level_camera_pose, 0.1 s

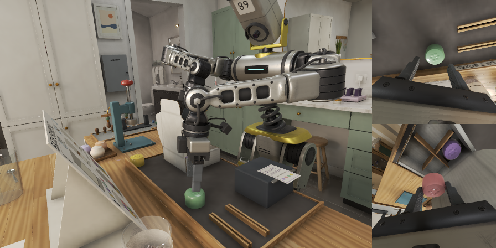R -26 200 810, -38 93 2, -5 0 -100, 53. L 2 281 509, -11 99 -2, 15 0 -99, 68. Base. Camera 363, -2 25 97, 100 6 0
R494550452462593502495500400053 L501570377489599498515500401068 B500500500

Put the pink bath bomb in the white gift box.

R491560453463593506483500401047 L500570377
